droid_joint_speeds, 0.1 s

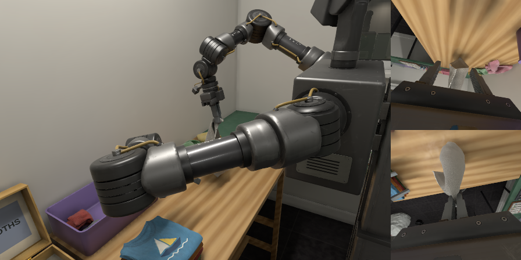R joints 123 6 -117 96 -64 45 -4, 463 -67 313, -26 -1 -97, 4 -100 0, 6. L joints 80 52 -96 113 -40 15 58, 464 158 163, -3 -73 -69, 100 -4 0, 70. Torso joints 757. Base. Camera -8 794 662, 52 -77 -37, -83 -55 -4

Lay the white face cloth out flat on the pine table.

[0.00, 0.00, 0.01, 0.01, 0.00, -0.01, 0.02, 0.95, -0.13, -0.36, 0.06, -0.43, 0.12, 0.43, -0.29, 0.38, 0.000, 0.000, 0.000, 0.00]
